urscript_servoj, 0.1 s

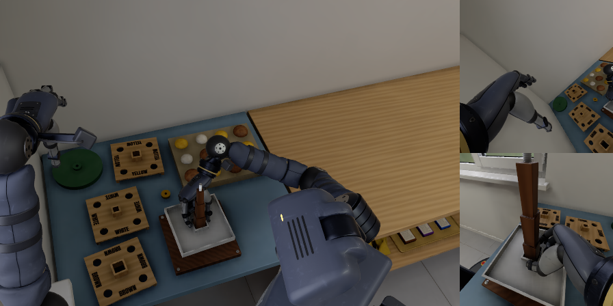R joints 35 39 -33 99 99 -84 -14, 433 -119 87, -51 30 -81, 44 90 6, 24, tips 16 19 124, 14 71 125, 7 45 63, -10 43 56, -22 42 51. L joints 108 26 -34 72 81 -99 4, 550 140 594, 24 -24 -94, -67 67 -34, 96, tips 15 12 123, 21 -106 124, 4 -106 125, -13 -107 122, -28 -104 102. Torso joints 702. Base. Camera -2 390 1199, 36 -53 -77, -78 -63 7
servoj([0.6158, 0.6765, -0.5673, 1.7257, 1.7196, -1.4741, -0.2496]) # right
rq_move(191) # right
set_thumb([0.016, 0.019, 0.124]) # right
set_index([0.014, 0.071, 0.125]) # right
set_middle([0.007, 0.045, 0.063]) # right
set_ring([-0.010, 0.043, 0.056]) # right
set_little([-0.022, 0.042, 0.051]) # right
servoj([1.8855, 0.4545, -0.5923, 1.2503, 1.4184, -1.7255, 0.0646]) # left
rq_move(0) # left
set_thumb([0.015, 0.012, 0.123]) # left
set_index([0.021, -0.106, 0.124]) # left
set_middle([0.004, -0.106, 0.125]) # left
set_ring([-0.013, -0.107, 0.122]) # left
set_little([-0.028, -0.104, 0.102]) # left
set_torso([0.702])
set_base([0.000, 0.000, 0.0000])

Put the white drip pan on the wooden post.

servoj([0.6028, 0.6844, -0.5668, 1.7386, 1.7063, -1.4545, -0.2090]) # right
rq_move(232) # right
set_thumb([0.018, 0.051, 0.114]) # right
set_index([0.020, 0.039, 0.113]) # right
set_middle([0.007, 0.045, 0.062]) # right
set_ring([-0.011, 0.043, 0.056]) # right
set_little([-0.021, 0.041, 0.051]) # right
